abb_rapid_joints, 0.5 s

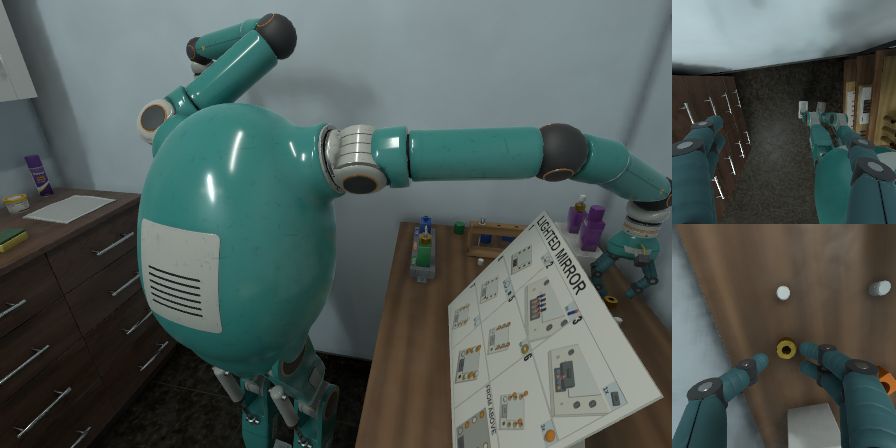R joints 53 95 -85 47 130 -65 -135, 302 -762 45, -1 0 -100, -2 100 0, 34, tips 0 -26 146, 12 25 147, -12 25 147. L joints 154 -9 115 132 -126 -82 7, 283 330 319, 0 0 -100, 0 -100 0, 126, tips 0 75 145, 12 -74 147, -12 -74 147. Torso joints 468. Base. Camera -564 -470 559, 81 38 -45, 42 -91 -3
T_ROB_R: MoveAbsJ [53.3,95.2,-84.9,46.8,129.9,-64.7,-135.4], vmax, fine, tool0;
T_ROB_R: g_MoveTo 34.0;
T_ROB_R: Set_thumb [0.0,-26.1,145.7];
T_ROB_R: Set_index [11.5,25.1,146.6];
T_ROB_R: Set_middle [-11.5,24.8,146.7];
T_ROB_L: MoveAbsJ [153.7,-9.4,114.8,131.8,-126.4,-81.8,7.1], vmax, fine, tool0;
T_ROB_L: g_MoveTo 126.1;
T_ROB_L: Set_thumb [0.0,75.1,145.4];
T_ROB_L: Set_index [11.5,-74.1,146.5];
T_ROB_L: Set_middle [-11.5,-74.1,146.5];
Set_torso [467.7];
Set_base [0.0,0.0,0.0];

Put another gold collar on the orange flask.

T_ROB_R: MoveAbsJ [52.2,94.6,-84.8,46.6,130.5,-63.8,-135.7], vmax, fine, tool0;
T_ROB_R: Set_thumb [0.0,-26.2,145.6];
T_ROB_R: Set_index [11.5,25.2,146.5];
T_ROB_R: Set_middle [-11.5,24.9,146.6];
Set_base [0.0,0.1,0.0];
